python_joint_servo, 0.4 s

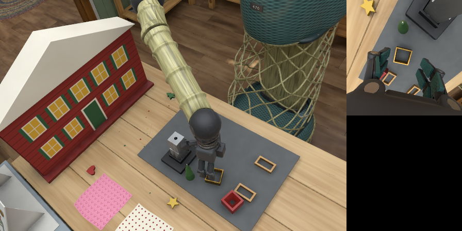R joints 100 -3 67 72 108 71 -44, 766 260 97, -1 0 -100, -91 -42 1, 76. Torso joints 650. Base. Camera 1079 630 992, -32 -54 -78, -72 67 -17
arm.servo_j([1.748, -0.055, 1.167, 1.265, 1.883, 1.245, -0.775])
arm.gripper.move(0.076)
torso.move(0.650)
base.move(0.000, 0.000, 0.000)

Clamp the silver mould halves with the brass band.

arm.servo_j([1.704, -0.072, 1.152, 1.242, 1.856, 1.214, -0.816])
